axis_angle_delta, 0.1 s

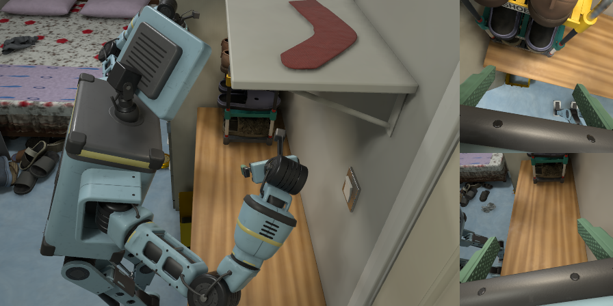R 444 -215 446, 5 81 -58, 99 3 12, 110. L 338 532 405, 47 -5 -88, -11 -99 0, 110. Base. Camera 169 -976 1152, 17 75 -64, 98 -18 5

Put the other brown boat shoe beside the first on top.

done
